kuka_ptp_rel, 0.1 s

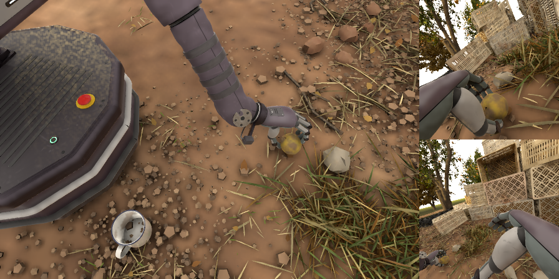R joints 48 54 6 97 87 55 -110, 548 -269 372, 25 79 -56, 96 -12 27, 114, tips 15 -24 137, 21 109 141, 4 109 141, -13 110 136, -28 111 118. L joints 17 113 6 33 18 -37 -27, 733 255 47, 41 4 -91, -82 -42 -39, 53, tips 15 -8 140, 21 -77 141, 4 -74 140, -12 -71 136, -27 -74 121. Torso joints 129. Camera 680 -166 717, -24 44 -87, 92 38 -6

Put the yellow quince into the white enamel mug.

L: PTP_REL {A1 -0.79, A2 -4.64, A3 0.71, A4 8.29, A5 1.54, A6 -3.59, A7 0.57}
L: GRIP(37.2)
L: SET_index({index_x -0.4, index_y -0.2, index_z 1.0})
